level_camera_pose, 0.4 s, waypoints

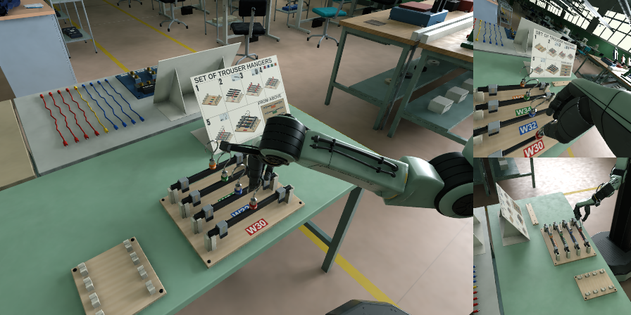R 54 518 550, -15 99 5, 18 -2 98, 19, tips 16 36 149, 27 73 150, 5 75 150, -16 74 145. Base. Camera 709, 1 63 77, 100 -2 0
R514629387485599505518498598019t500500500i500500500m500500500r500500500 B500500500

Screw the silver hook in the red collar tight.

R513630387485599505523499597004t508508499m500494498
